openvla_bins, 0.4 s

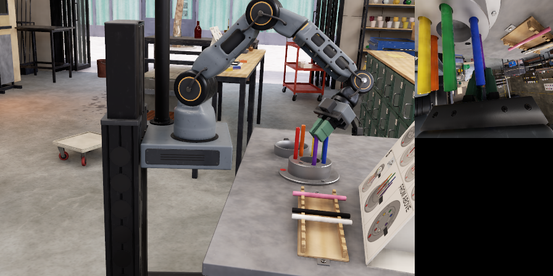R 309 -11 1301, -64 75 -15, 50 26 -83, 11. Base. Camera 1330, 3 -96 -28

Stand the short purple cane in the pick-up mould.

128 125 127 128 128 127 59 128 128 128
